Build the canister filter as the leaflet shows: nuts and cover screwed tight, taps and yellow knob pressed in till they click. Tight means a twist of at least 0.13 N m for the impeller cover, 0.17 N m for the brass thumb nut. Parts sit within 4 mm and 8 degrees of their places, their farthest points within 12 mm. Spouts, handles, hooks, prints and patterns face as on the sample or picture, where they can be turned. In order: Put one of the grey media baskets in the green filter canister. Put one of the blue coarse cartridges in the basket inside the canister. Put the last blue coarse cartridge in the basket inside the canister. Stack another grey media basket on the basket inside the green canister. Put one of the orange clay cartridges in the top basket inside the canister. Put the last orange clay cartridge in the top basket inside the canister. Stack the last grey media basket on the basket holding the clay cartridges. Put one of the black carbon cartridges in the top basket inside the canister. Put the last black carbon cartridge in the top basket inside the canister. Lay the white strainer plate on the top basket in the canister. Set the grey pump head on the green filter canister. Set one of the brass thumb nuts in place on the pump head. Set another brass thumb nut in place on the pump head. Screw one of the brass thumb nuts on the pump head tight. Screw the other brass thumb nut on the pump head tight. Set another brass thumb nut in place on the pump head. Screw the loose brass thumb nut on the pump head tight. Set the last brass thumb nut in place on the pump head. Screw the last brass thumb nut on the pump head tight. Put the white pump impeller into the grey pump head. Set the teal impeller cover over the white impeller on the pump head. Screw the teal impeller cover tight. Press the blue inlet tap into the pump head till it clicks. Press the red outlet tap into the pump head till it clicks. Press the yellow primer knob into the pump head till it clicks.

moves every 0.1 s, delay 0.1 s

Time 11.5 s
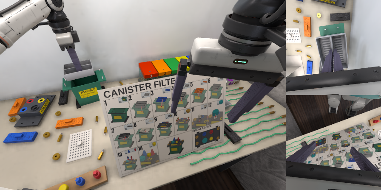C544 R538562296500600500402500520128e607508268 L425581373500600500458500591004e403532303 E512545

hold
L500504501
L500508502
L500509502
L500508502
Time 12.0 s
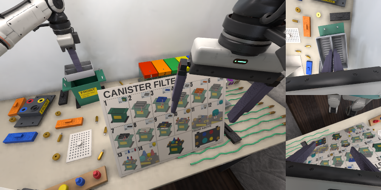C544 R538562296500600500402500520128e607508268 L425584373500600500458500591004e403534303 E512545

L500505501
hold
hold
hold
hold
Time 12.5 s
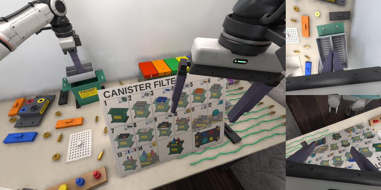C544 R538562296500600500402500520128e607508268 L425585374500600500458500591004e403534304 E512545

L500506501
L500512501
L500514501
L500513500
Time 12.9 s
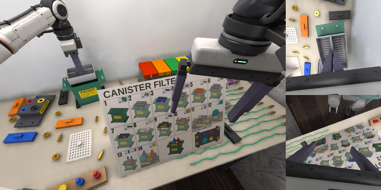C544 R538562296500600500402500520128e607508268 L425590374500600500458500591004e403536304 E512545

L500513500
L500515500
L500522500
L501528500
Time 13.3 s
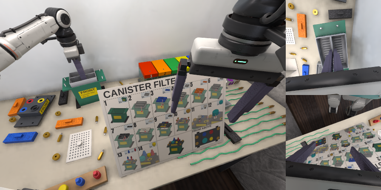C544 R538562296500600500402500520128e607508268 L425597374500600500458500591004e403540303 E512545

L501532500
L500532500
L500532500500500500500
L500531500
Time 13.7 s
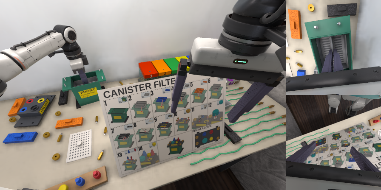C544 R538562296500600500402500520128e607508268 L425612374500600500458500591004e403546303 E512545

L500527500
L500522500e502505501
L500516500
L500509501
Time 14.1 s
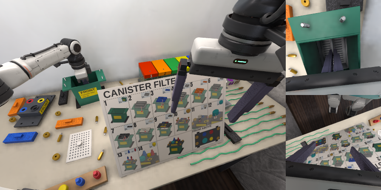C544 R538562296500600500402500520128e607508268 L425622374500600500458500591004e404549302 E512545

L500504500
hold
hold
L500501500500500500515
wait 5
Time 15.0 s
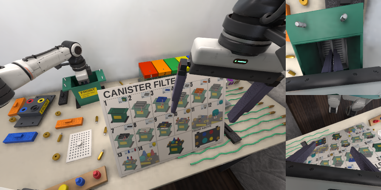C544 R538562296500600500402500520128e607508268 L425623374500600500458500591004e404550303 E512545

hold
hold
L500494500
L500484500
